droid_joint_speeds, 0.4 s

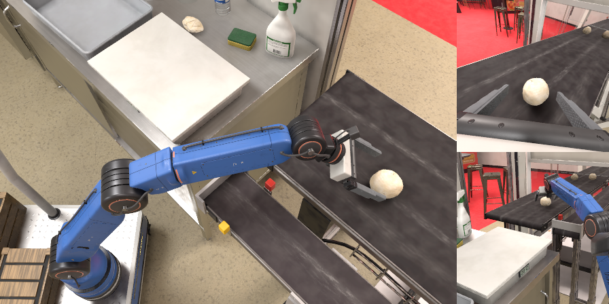R joints -10 30 52 -15 47 -161, 1277 48 1011, 79 -6 -62, -8 -100 0, 128. Camera 925 -470 2036, -5 50 -86, 100 2 -5

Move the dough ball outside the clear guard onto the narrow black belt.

[0.05, 0.13, -0.07, 0.03, -0.07, -0.01, 0.31]
